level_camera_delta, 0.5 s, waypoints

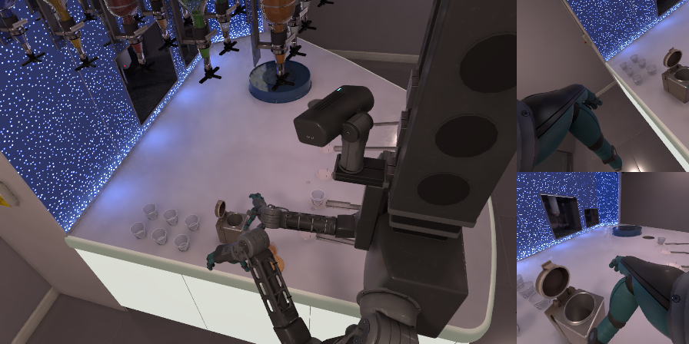R -152 1255 969, -60 79 15, 15 -7 99, 96, tips 16 -36 106, 21 129 107, 4 130 108, -13 131 105. L -183 1083 624, 0 100 0, 96 0 -28, 96, tips 15 12 123, 21 -106 124, 4 -106 125, -13 -107 122. Base. Camera 1453, -6 72 69, 100 8 0

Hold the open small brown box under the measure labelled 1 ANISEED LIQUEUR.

R488512494498511506500t499500500m500500500r500500500 L500500500500500500500 B499500500
